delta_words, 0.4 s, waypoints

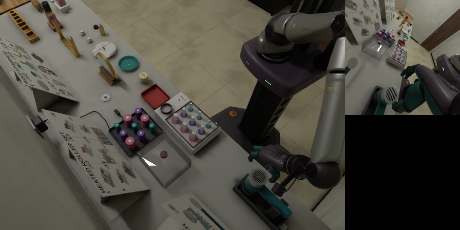R 277 822 304, 0 100 0, -53 0 85, 73, tips 15 3 124, 24 91 126, 6 91 125, -10 40 66, -21 39 59. Base. Camera 1067, -1 85 53, 100 2 0

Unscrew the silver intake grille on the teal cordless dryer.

R right 6 down 72 near 5 tipaway 0 open 1t500500500i500501500m500500500r500500500l500500500 B500500500
